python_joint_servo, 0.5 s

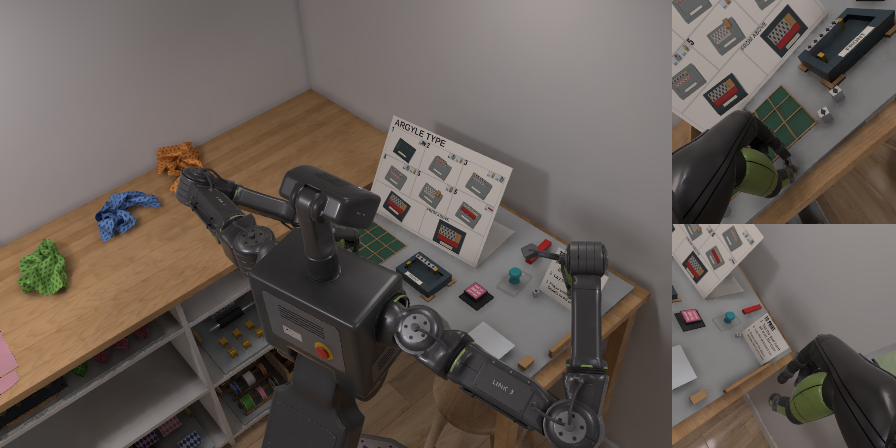R joints 119 99 -83 121 -81 86 -170, 336 -403 317, 0 0 -100, 97 25 0, 6, tips 15 32 125, 15 62 126, 6 44 74, -10 40 66, -21 39 59. L joints 94 75 -124 130 -143 39 -124, 378 242 38, -1 -1 -100, -91 42 0, 0, tips 15 -37 124, 16 -59 125, 6 -44 68, -10 -41 60, -21 -40 54. Torso joints 454. Base. Camera -663 -673 1438, 55 50 -67, 59 -80 -11
right.servo_j([2.083, 1.729, -1.448, 2.118, -1.416, 1.509, -2.959])
right.gripper.move(0.006)
right.move_thumb(0.015, 0.032, 0.125)
right.move_index(0.015, 0.062, 0.126)
right.move_middle(0.006, 0.044, 0.074)
right.move_ring(-0.010, 0.040, 0.066)
right.move_little(-0.021, 0.039, 0.059)
left.servo_j([1.633, 1.306, -2.171, 2.275, -2.491, 0.677, -2.168])
left.gripper.move(0.000)
left.move_thumb(0.015, -0.037, 0.124)
left.move_index(0.016, -0.059, 0.125)
left.move_middle(0.006, -0.044, 0.068)
left.move_ring(-0.010, -0.041, 0.060)
left.move_little(-0.021, -0.040, 0.054)
torso.move(0.454)
base.move(0.000, 0.000, 0.000)

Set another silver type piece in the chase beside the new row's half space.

right.servo_j([2.082, 1.729, -1.448, 2.118, -1.416, 1.508, -2.960])
right.move_thumb(0.015, 0.031, 0.125)
left.servo_j([1.659, 1.091, -2.040, 2.324, -2.435, 0.920, -1.944])
left.move_thumb(0.016, -0.043, 0.122)
left.move_index(0.017, -0.053, 0.123)
left.move_middle(0.006, -0.045, 0.064)
left.move_ring(-0.010, -0.041, 0.058)
left.move_little(-0.021, -0.041, 0.052)
